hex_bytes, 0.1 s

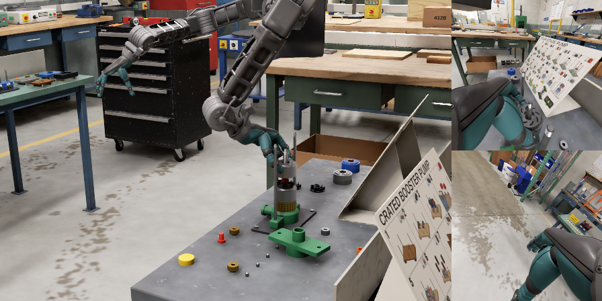R -413 455 2188, 0 100 0, -100 0 -4, 96, tips 15 -12 123, 21 106 124, 4 106 125, -13 107 122. L 139 502 1477, 53 80 -29, -49 1 -87, 34, tips 15 -14 124, 15 -80 126, 6 -45 63, -10 -44 56. Base. Camera 663, -1 30 95, 100 2 0

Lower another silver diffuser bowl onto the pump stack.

8008008008008008000008008008008008008008008008008008008007CD7FF848800800800CDD800800800800800800800800800800800800800800800
